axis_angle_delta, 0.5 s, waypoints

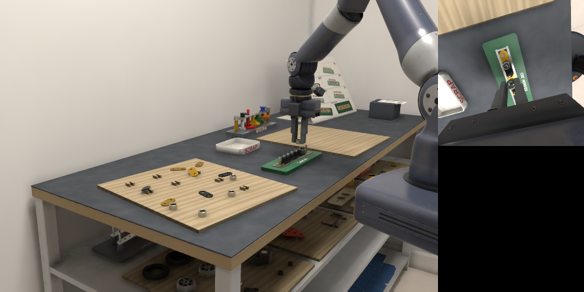R 545 -62 70, -1 0 -100, -94 -33 1, 17. Base. Camera -371 875 381, 79 -56 -25, -57 -82 1

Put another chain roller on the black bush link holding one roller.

position: 0.4 -0.7 -1.0; rotation: -0.77 -0.63 -0.07 0.3; gripper: 0.0
base: 0.0 0.0 0.0
